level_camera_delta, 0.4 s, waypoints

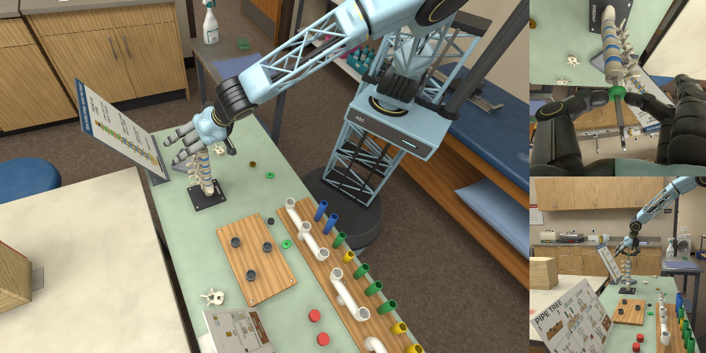R -156 628 635, -43 85 31, -75 -15 -64, 23, tips 0 -26 158, 30 101 174, 0 20 160, -30 101 174. Base. Camera 934, 6 78 62, 100 -8 0

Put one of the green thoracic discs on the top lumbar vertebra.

R500527499509500506485t500503500i500500500m500494498r500500500 B500500500
